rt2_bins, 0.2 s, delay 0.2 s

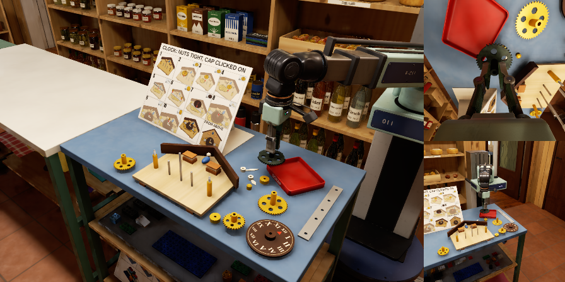R 576 -277 119, 1 0 -100, 100 0 1, 14. Base. Camera 1303 66 621, -67 -52 -53, -61 79 0

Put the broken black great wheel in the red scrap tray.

0 120 138 117 128 128 128 233 128 128 128
